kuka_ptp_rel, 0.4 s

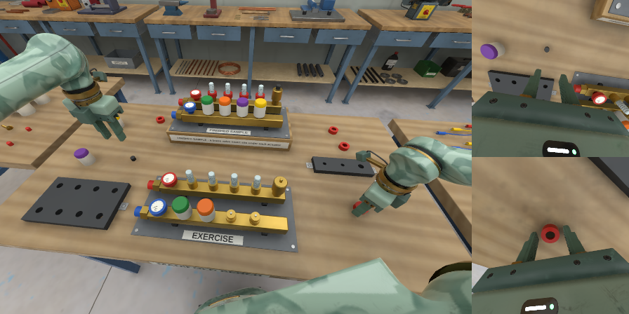R joints 87 99 -109 131 -131 81 -13, 266 -424 899, 0 0 -100, 42 -91 -1, 50. L joints 91 31 -80 67 122 -118 -128, 594 235 1024, 1 1 -100, -40 -92 -1, 37. Torso joints 349. Base. Head -14 50. Camera 137 -19 1381, 62 -15 -77, -24 -97 0

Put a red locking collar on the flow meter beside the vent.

R: PTP_REL {A1 -0.28, A2 -0.34, A3 -0.34, A4 -0.38, A5 -0.08, A6 -0.66, A7 0.37}
R: GRIP(24.8)
L: PTP_REL {A1 0.00, A2 -0.05, A3 -0.01, A4 -0.05, A5 0.00, A6 -0.01, A7 0.00}
